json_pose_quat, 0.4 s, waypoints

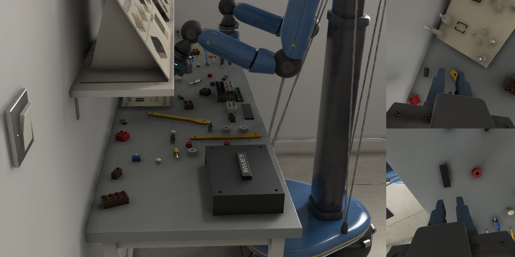R 278 -241 840, 0 0 -100, 96 -29 0, 22. L 551 134 879, 53 -9 -84, -83 -27 -49, 22. Base. Camera 501 1831 1505, -4 -91 -42, -100 4 -1
{"right": {"position": [0.278, -0.241, 0.840], "rotation": [0.000, -0.804, -0.594, -0.002], "gripper": 0.022}, "left": {"position": [0.551, 0.134, 0.879], "rotation": [0.131, -0.758, 0.590, -0.247], "gripper": 0.022}, "base": [0.000, 0.000, 0.000]}

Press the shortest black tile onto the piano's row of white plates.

{"left": {"position": [0.631, 0.201, 0.835], "rotation": [0.110, -0.788, 0.576, -0.187]}}
